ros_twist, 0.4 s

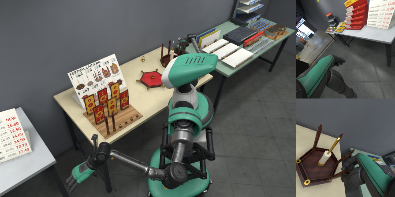R 30 -876 162, 1 -1 -100, 28 -96 1, 10, tips 14 34 124, 24 59 126, 6 57 125, -10 42 60, -21 40 55. L 494 554 330, 1 0 -100, -89 -45 -1, 96, tips 15 12 123, 21 -106 124, 4 -106 125, -13 -107 122, -28 -104 102. Base. Camera 176 1015 1323, 6 -72 -69, -99 -11 3

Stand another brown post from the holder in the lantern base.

right_twist: {linear: {x: 0.000, y: -0.001, z: 0.001}, angular: {x: 0.00, y: 0.00, z: 0.00}}
right_gripper: {position: 0.016}
right_thumb: {thumb_x: -0.001, thumb_y: -0.014, thumb_z: 0.002}
right_index: {index_x: 0.001, index_y: 0.012, index_z: 0.001}
right_middle: {middle_x: -0.002, middle_y: 0.012, middle_z: 0.001}
right_ring: {ring_x: 0.000, ring_y: 0.000, ring_z: 0.000}
right_little: {little_x: 0.000, little_y: 0.000, little_z: 0.000}
left_twist: {linear: {x: 0.000, y: 0.000, z: 0.000}, angular: {x: 0.00, y: 0.00, z: 0.00}}
left_gripper: {position: 0.096}
left_thumb: {thumb_x: 0.000, thumb_y: 0.000, thumb_z: 0.000}
left_index: {index_x: 0.000, index_y: 0.000, index_z: 0.000}
left_middle: {middle_x: 0.000, middle_y: 0.000, middle_z: 0.000}
left_ring: {ring_x: 0.000, ring_y: 0.000, ring_z: 0.000}
left_little: {little_x: 0.000, little_y: 0.000, little_z: 0.000}
cmd_vel: {linear: {x: 0.000, y: 0.000}, angular: {z: 0.000}}
